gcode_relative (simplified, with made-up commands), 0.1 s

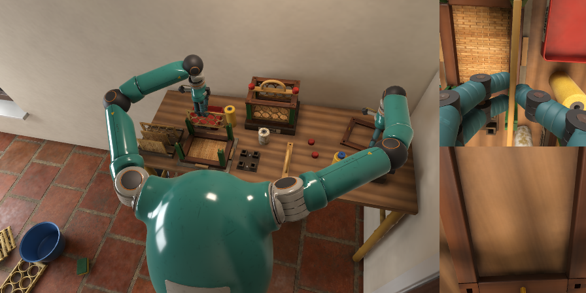R 511 -604 38, -1 0 -100, 91 -41 0, 126, tips 0 -101 126, 12 102 129, -12 102 129. L 492 96 201, -3 -1 -100, 99 -14 -3, 0, tips 0 8 145, 12 -8 146, -12 -8 146. Base. Camera -303 -187 1106, 56 18 -81, 13 -98 -13

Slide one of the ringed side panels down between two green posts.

T2 G91 G1 X0.1 Y0.1 Z-12.8 A-0.1 B-0.2 C-0.1 S0.0
